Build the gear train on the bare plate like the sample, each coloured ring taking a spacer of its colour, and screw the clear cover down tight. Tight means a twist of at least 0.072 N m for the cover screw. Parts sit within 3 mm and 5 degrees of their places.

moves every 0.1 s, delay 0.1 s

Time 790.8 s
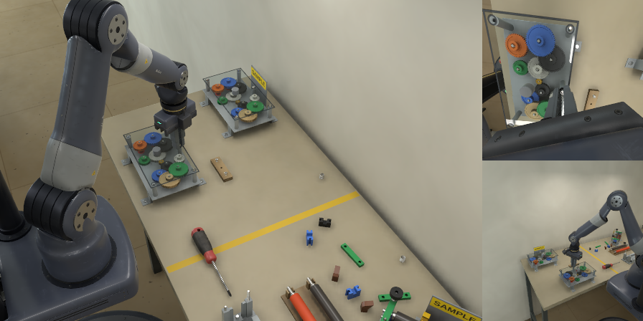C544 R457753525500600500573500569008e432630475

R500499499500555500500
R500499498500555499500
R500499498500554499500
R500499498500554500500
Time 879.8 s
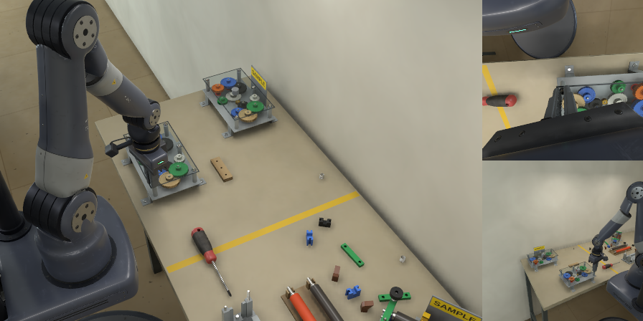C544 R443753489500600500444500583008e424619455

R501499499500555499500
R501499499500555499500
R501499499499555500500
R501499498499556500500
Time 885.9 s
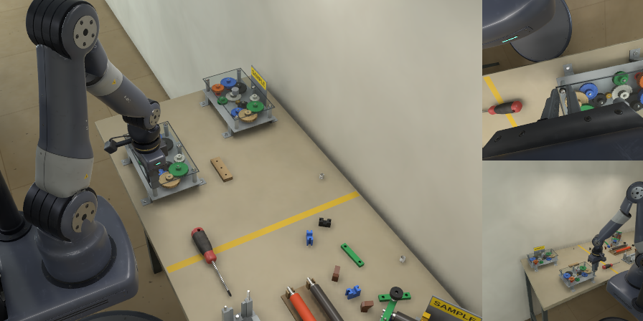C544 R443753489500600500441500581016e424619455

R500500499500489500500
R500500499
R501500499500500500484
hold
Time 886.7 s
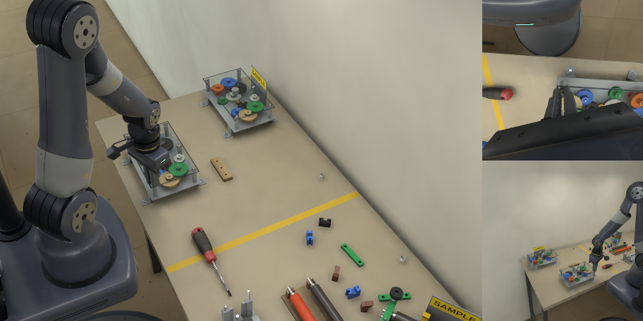C544 R443753489500600500427500568008e424619455

R501499499500523500500
R501499499500546500500
R501499499500555499500
R501499499500555499500
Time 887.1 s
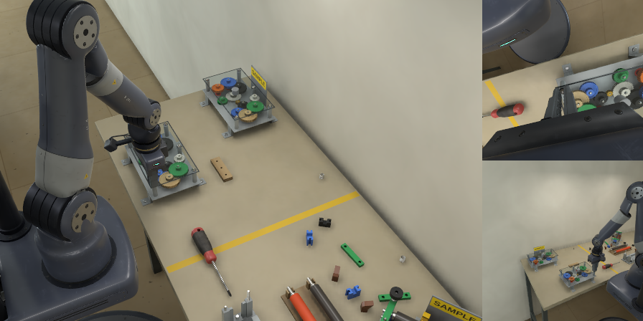C544 R443753489500600500463500593008e425619455

R501499499500555499500
R501499499499555499500
R501499499499554500500
R501499498500555500500
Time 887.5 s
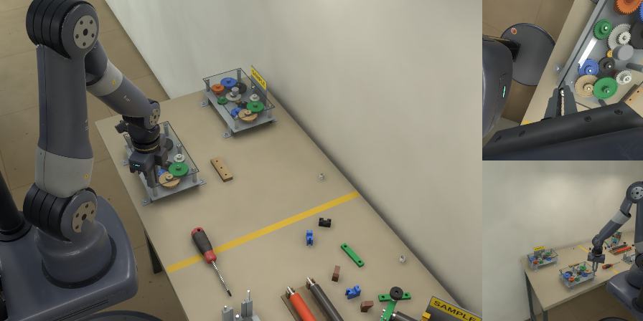C544 R443753489500600500544500590008e424619455

R501499498500555499500
R501499498499555499500
R501499498499555500500
R500499498500555500500
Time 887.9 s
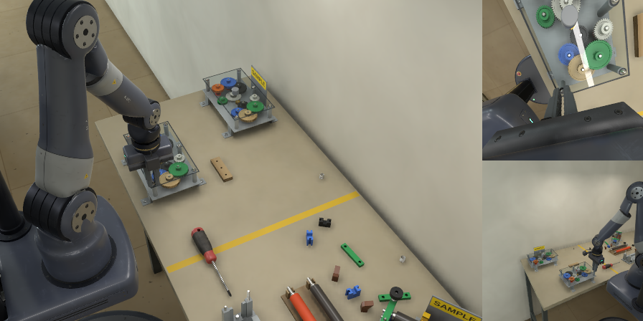C544 R443753489500600500596500529008e424619455

R500499498500555499500
R500499498499555499500
R500499498499555500500
R500499498500555500500
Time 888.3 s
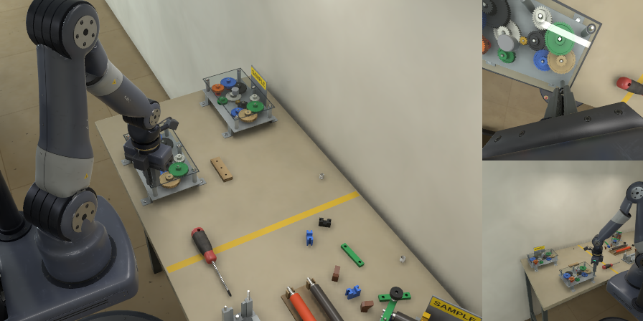C544 R444753489500600500586500449008e424619455

R500499498500555500500
R500499498500554500500
R500499498499554500500
R500499498499555500500
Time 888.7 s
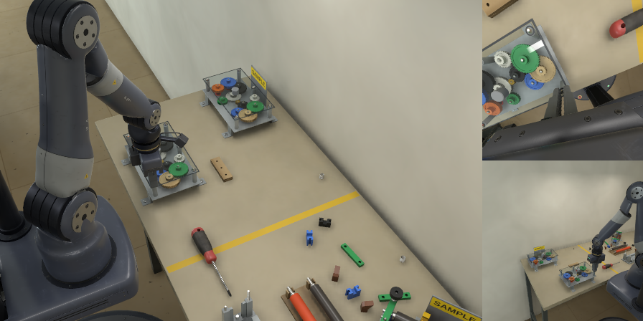C544 R444753489500600500520501402008e425619455

R500499499499554499500
R500499499500555499500
R500499499500554499500
R500499499500554500500
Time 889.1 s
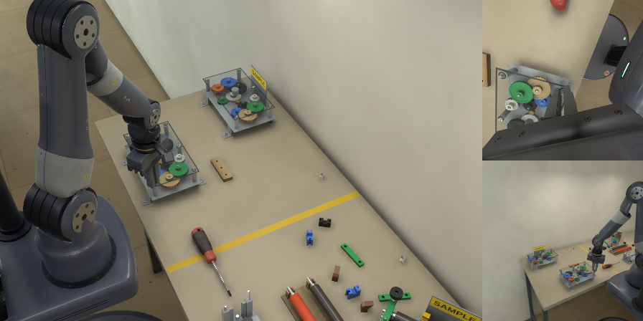C544 R444753489500600500441500419008e424619455

R500499499500554500500
R500499499500554500500
R500499499500554499500
R500499499500551499510
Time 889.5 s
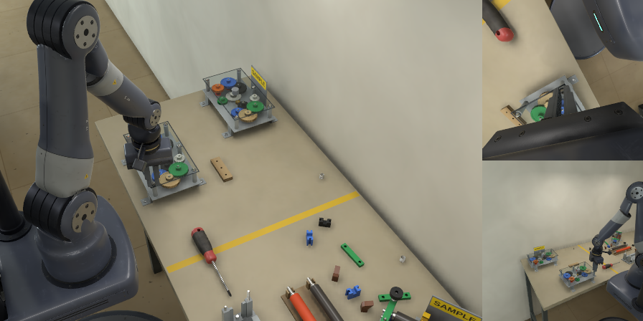C544 R443753489500600500401500489008e425619455

R500499499500531500508
R500499499500511500500
hold
hold
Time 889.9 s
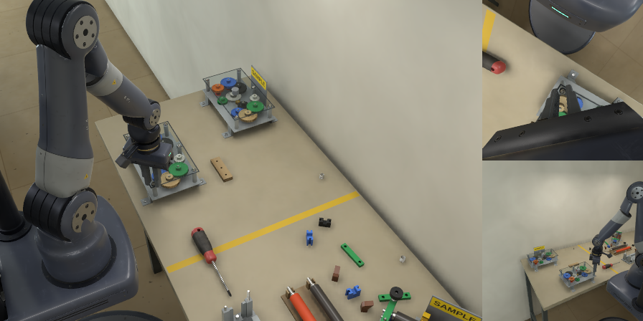C544 R443753489500600500404500527016e424619455

hold
hold
hold
R501500499
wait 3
R500500499500477500500
R500500499500454500500
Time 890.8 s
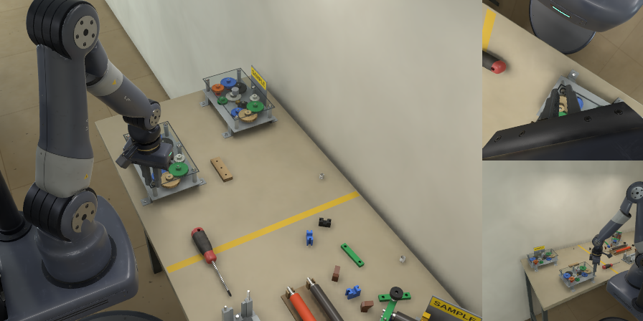C544 R444753489500600500404500526016e424619455

R500500499500447501500
R500500500500446501500
R500499500500446500500
R500499500501445500500
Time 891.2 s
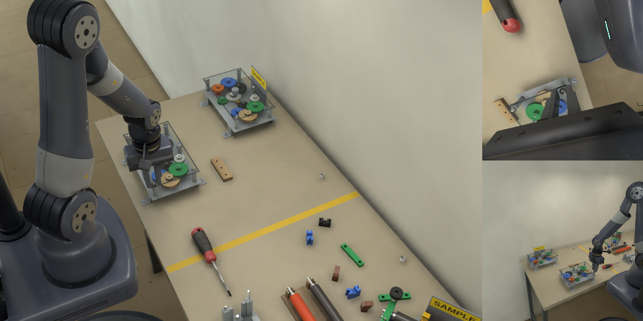C544 R444753489500600500411500454016e425619455

R500500499500445501500
R500500499500446501500
R500500499500446501500
R500499499500446500500
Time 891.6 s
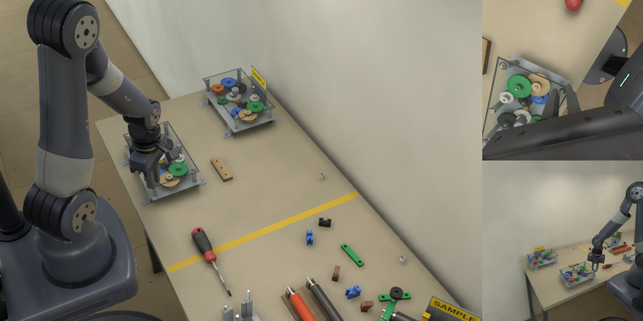C544 R444753489500600500475500403016e425619455

R500499499501446500500
R500500499501445501500
R501500499500446501500
R501499500500446500500
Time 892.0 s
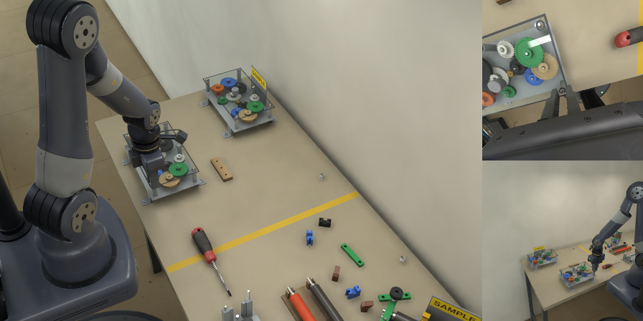C544 R444753489500600500554500416016e425619455

R500499500500446500500
R500500499500446500500
R500500499500445501500
R500500499500446501500
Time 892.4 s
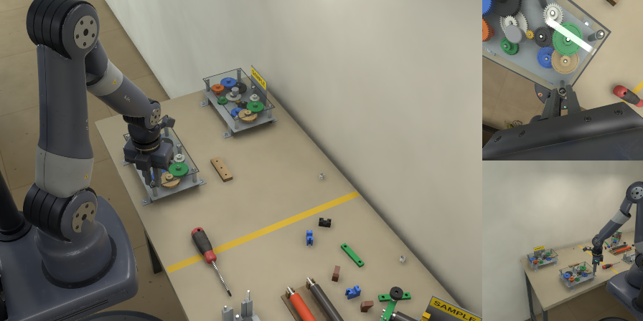C544 R444753489500600500598500483016e424619455

R500500499500446500500
R500499499501445500500
R500499499501445501500
R500500499500446500500
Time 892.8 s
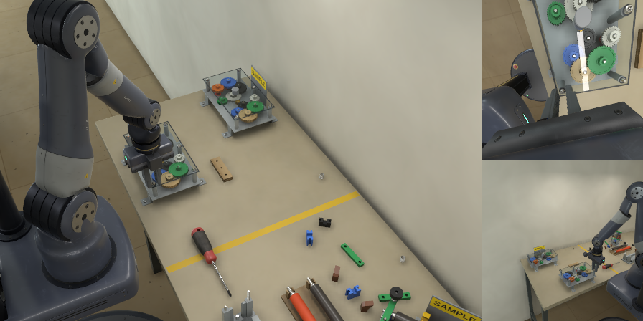C544 R444753489500600500579500561016e424619455

R500500500500446500500
R500499500500445500500
R500499499500445501500
R500500499500446501500
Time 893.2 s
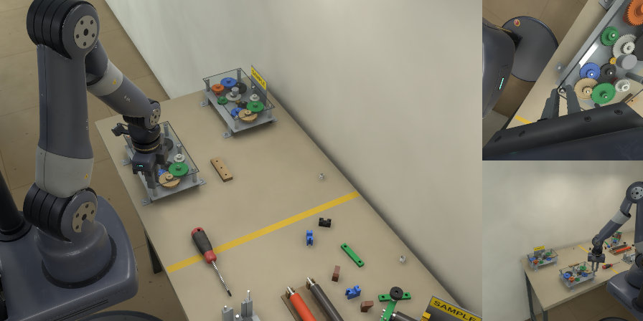C544 R444753489500600500509500600016e424619455

R500500499501446500500
R500499499501449500500
R500499499500468500500
R500500500500489500500
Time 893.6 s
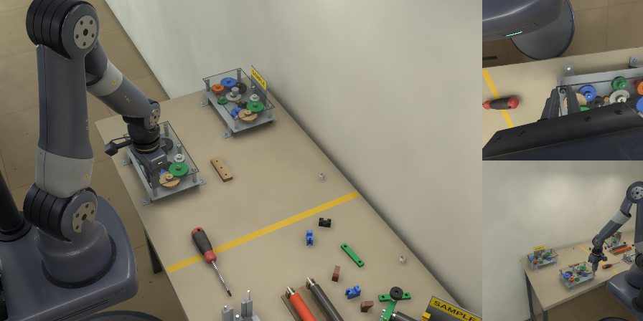C544 R443753489500600500434500575016e424619455

hold
R500500499500500500484
hold
hold
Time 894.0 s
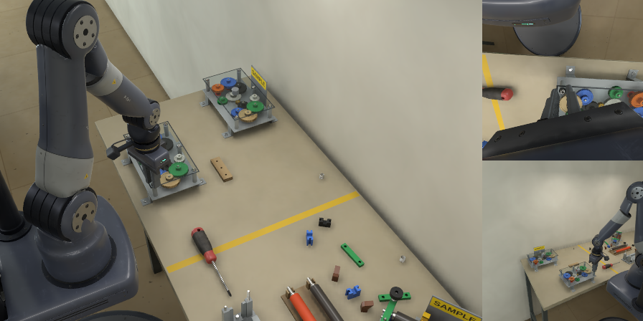C544 R443753489500600500427500568015e424619455

hold
hold
hold
R501499499500523500500
R501499499500546500500
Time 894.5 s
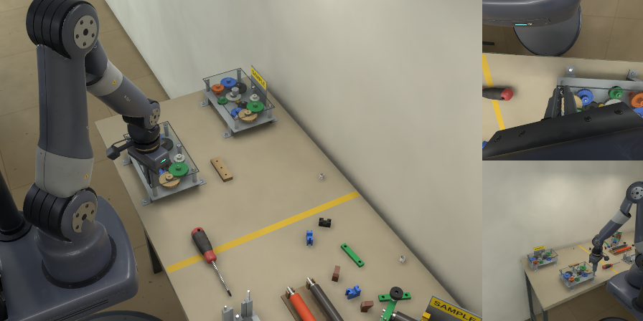C544 R443753489500600500430500572008e424619455

R501499499500554500500
R501499499500555499500
R501499499500555499500
R501499499500555499500
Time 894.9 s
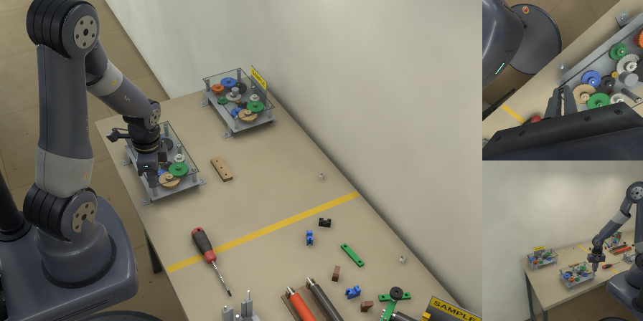C544 R443753489500600500504500600008e424619455

R501499499500554500500
R501499499500554500500
R501499499499554500500
R501499499499554499500
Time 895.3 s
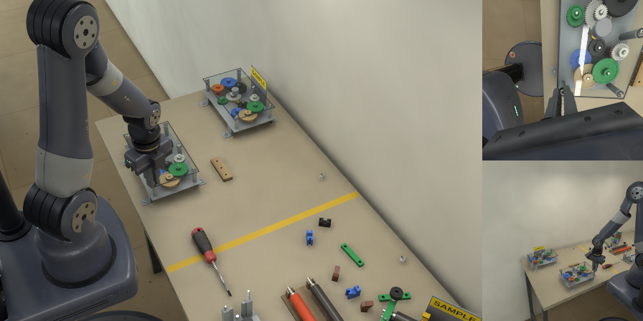C544 R443753489500600500577500564008e425619455

R501499499500554499500
R501499499500555499500
R500499499500554500500
R500499499500554500500
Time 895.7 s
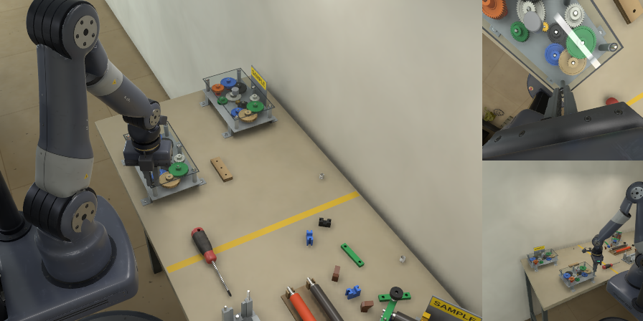C544 R443753489500600500599500488008e424619455

R501499499500554500500
R501499499500554499500
R501499499499554499500
R500499499500554500500
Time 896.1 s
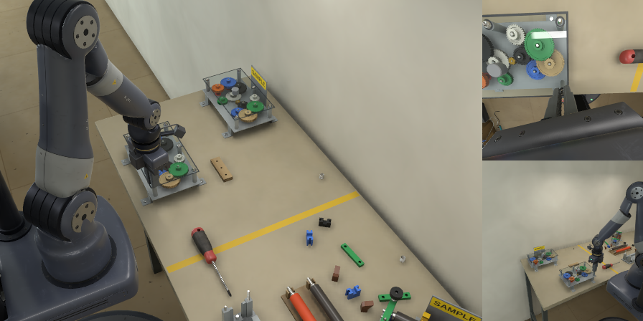C544 R443753489500600500558500419008e425619455

R500499499500555500500
R500499499500554499500
R501499499500554499500
R501500499500554500500
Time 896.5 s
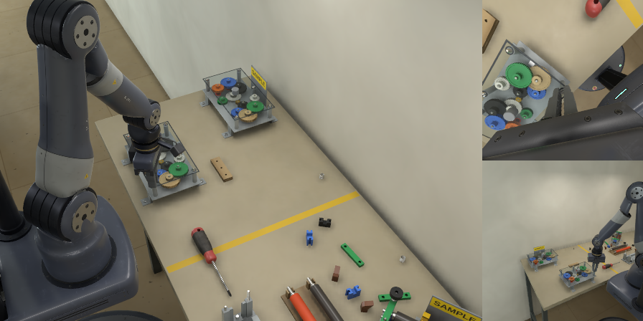C544 R443753489500600500480500402008e425619455

R500499499500554500500
R500499499500555499500
R500499499499554499500
R500499499500554500500
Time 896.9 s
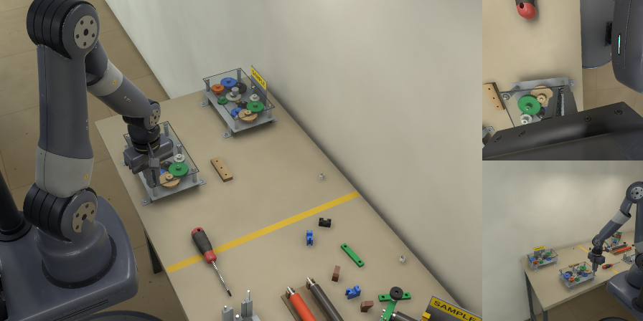C544 R443753489500600500414500448008e424619455

R501499499500555500500
R501499499500551500510
R501499499500532499508
R500500499
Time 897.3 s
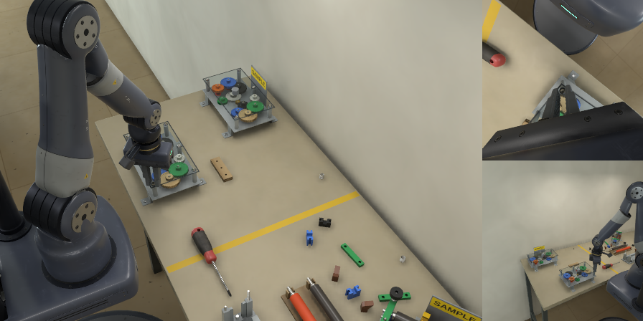C544 R444753489500600500402500522017e425619455

R499500499500501500500
hold
hold
R501500500500477500500
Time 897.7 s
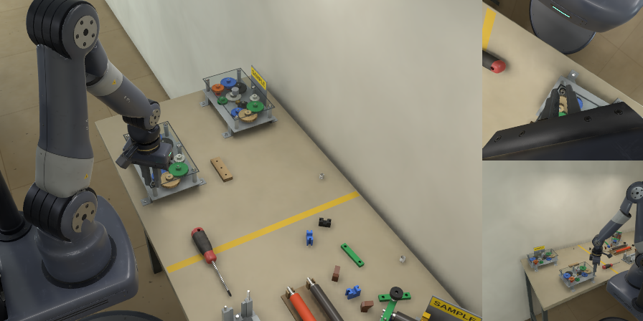C544 R443753489500600500403500526016e424619455

R501500500500454500500
R500499499500446501500
R500499499500446501500
R500500499500445500500
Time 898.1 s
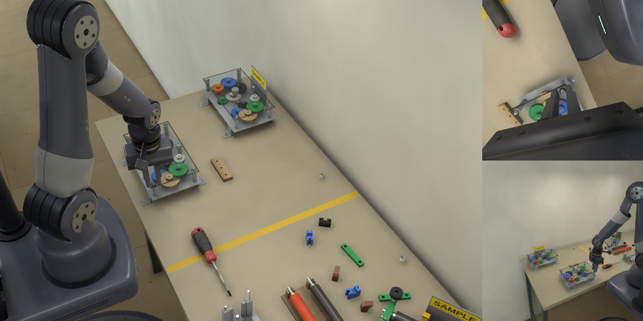C544 R444753489500600500407500462016e425619455

R500500499500445500500
R500499499500446501500
R500499500500446501500
R500500500501446501500
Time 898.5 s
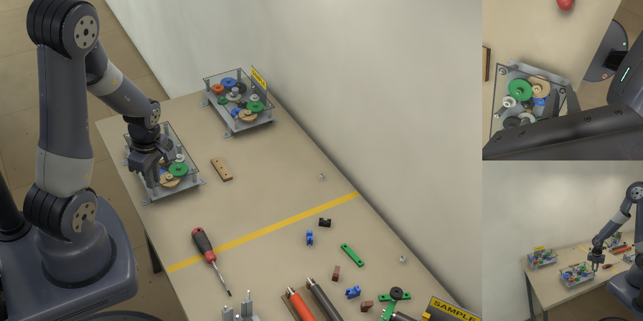C544 R444753489500600500465500406016e424619455

R500500499501445501500
R500499499500446500500
R500499499500445500500
R500500499500445501500
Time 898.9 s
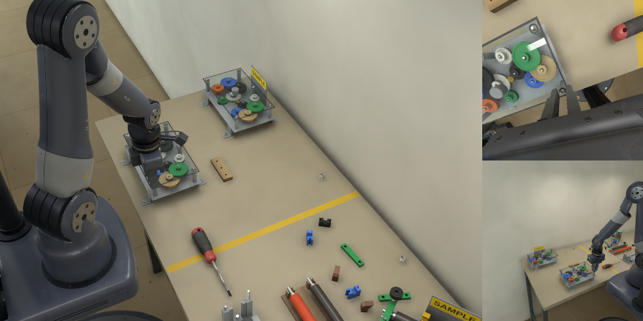C544 R444753489500600500545500411016e424619455

R500500499500446501500
R500500499500446500500
R500499499501446500500
R500499499501446501500
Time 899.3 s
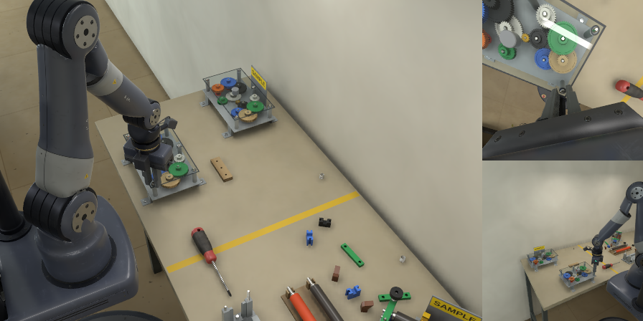C544 R443753489500600500596500474016e424619455

R501500499500446500500
R501500500500446500500
R500499500500446500500
R500499499500446500500
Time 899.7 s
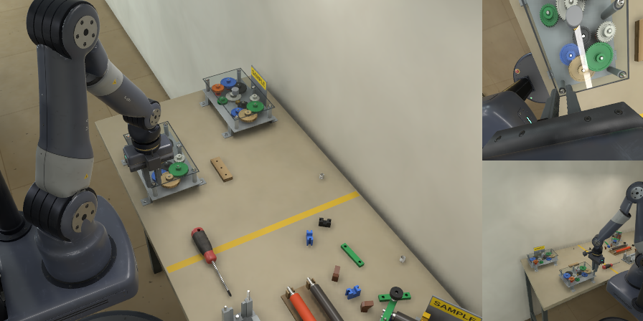C544 R444753489500600500585500553016e424619455

R500500499500445501500
R500500499500445501500
R500500499500445500500
R500499499501446500500
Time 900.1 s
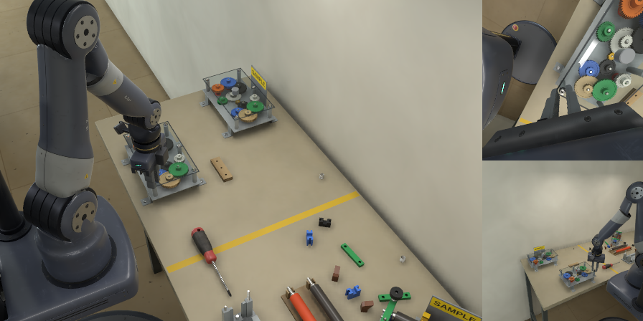C544 R444753489500600500518500598016e425619455

R500499499501446501500
R500500499500446501500
R500500500500450500500
R500499500500468500500
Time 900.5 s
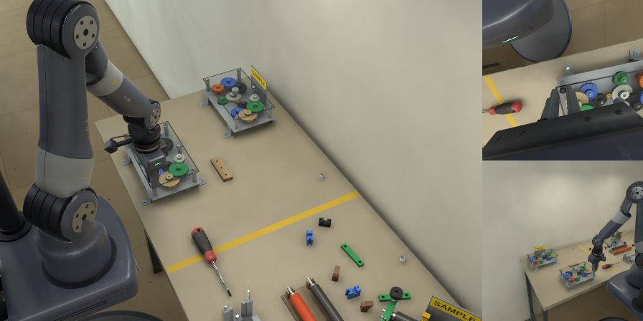C544 R444753489500600500441500581016e424619455

R500499499500489500500
hold
R500500499500500500484
hold
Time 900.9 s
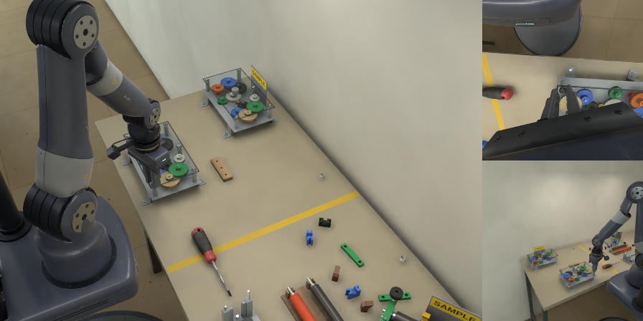C544 R444753489500600500427500568015e424619455

hold
hold
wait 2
R501500499500523500500
R501500499500546500500
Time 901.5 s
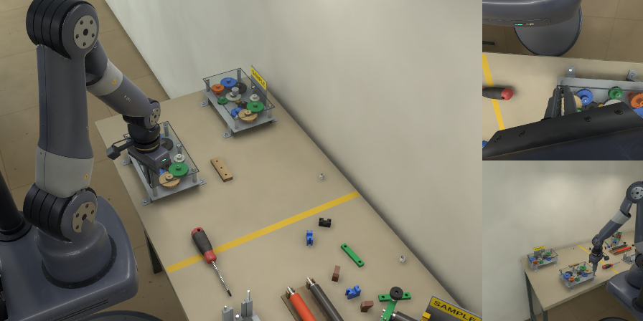C544 R443753489500600500427500568008e424619455

R501500499500554499500
R501500499500555499500
R501500499500555499500
R501500499500554499500
